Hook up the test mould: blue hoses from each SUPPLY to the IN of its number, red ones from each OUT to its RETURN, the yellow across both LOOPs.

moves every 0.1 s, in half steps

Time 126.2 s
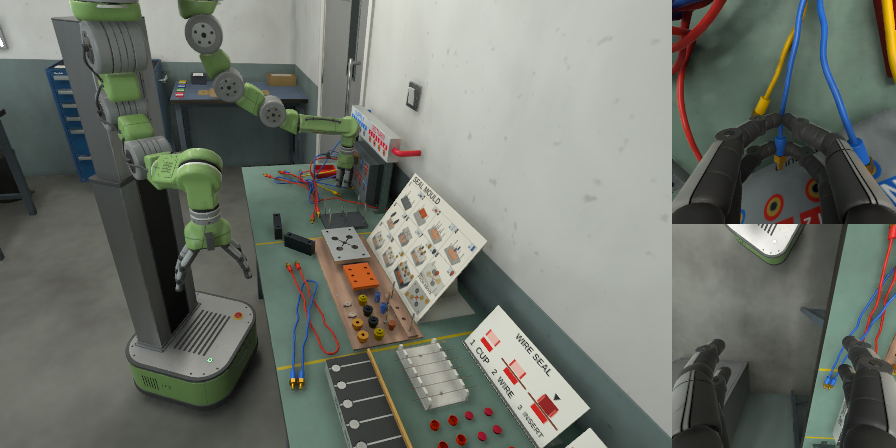C531 R444646420500600500593500536126t518426647i518574647m482574647r482426647e394601475 L524683622499600503526498596000t518504648i518490648m482485646r482508646e451603602

Lr500482491
hold
L496496498i500522489m500519492
L494486498498496500500r500483491
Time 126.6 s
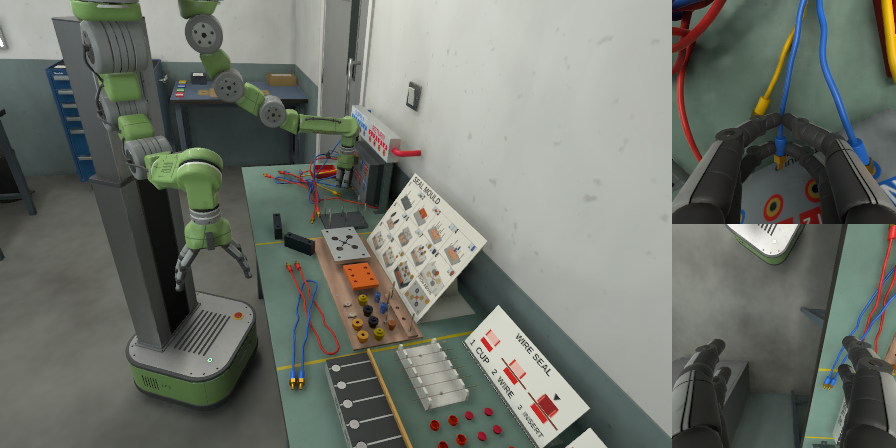C531 R444646420500600500593500536126t518426647i518574647m482574647r482426647e394601475 L523683622499600502526498596000t518504648i518490648m482485646r482508646e451603601

L490474497498492500500t500484492m500518492
L488464495498490498500
L488462493498490498500
L490468495498492500500t500483491i500524487m500521491r500481490
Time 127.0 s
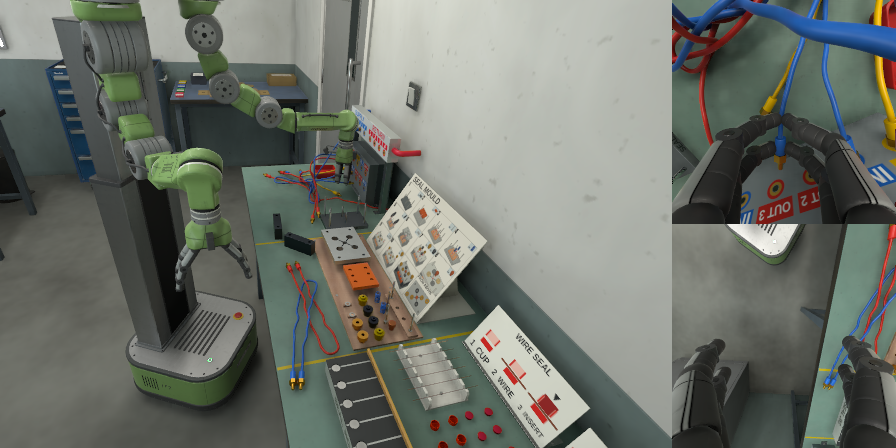C531 R445646420500600500593500536126t518426647i518574647m482574647r482426647e394601475 L522676621500600501520499598000t518504648i518490648m482484646r482508646e447604601

L492478497498494500500t500481490i500526486m500523490r500479489
L496490500t500485492i500522489m500518492r500484492
L498496500
hold
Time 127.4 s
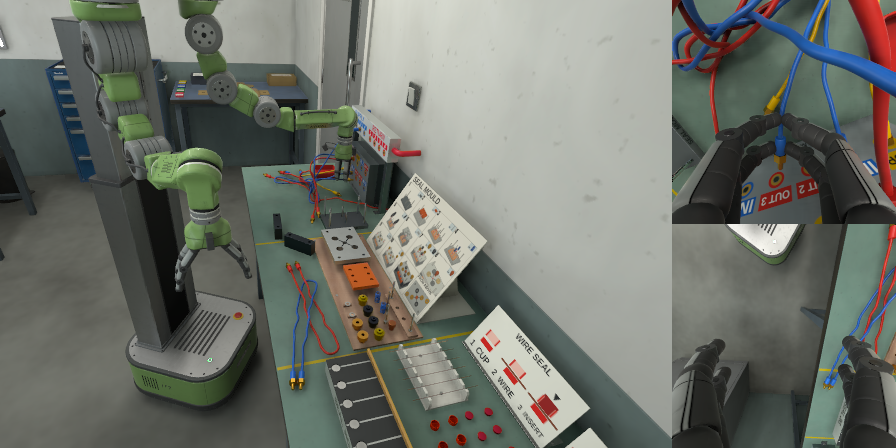C531 R444646420500600500593500536126t518426647i518574647m482574647r482426647e394601475 L521673620500600500517500599000t518504648i518490648m482484646r482508646e446604601

hold
L496484502500498500500t500484492r500483491
L494466504500496500500i500523489m500519492r500482491
L494450506500494500500
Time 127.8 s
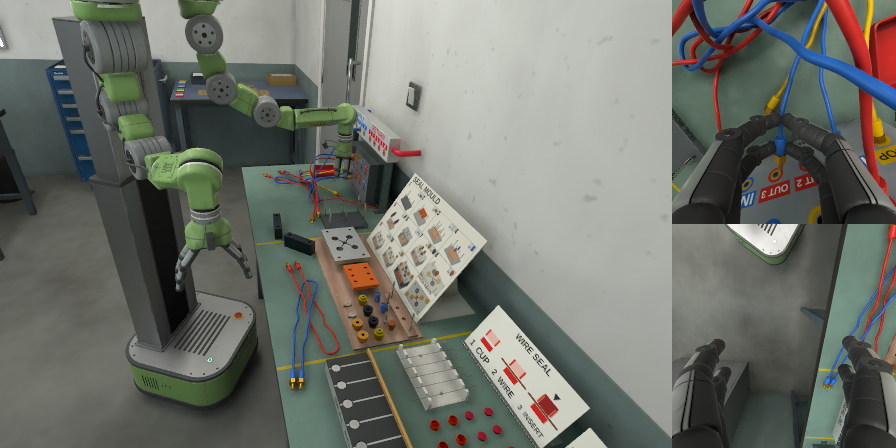C531 R445646420500600500593500536126t518426647i518574647m482574647r482426647e394601475 L520670621500600500516500599000t518504648i518490648m482484646r482508646e446603601

L494438508500492500500
L499430514500486500500t500481489i500527485m500523489r500478488
L505430518500478502500t500478487i500531482m500527486r500475485
L509424523500476502500t500476485i500534478m500531483r500471482
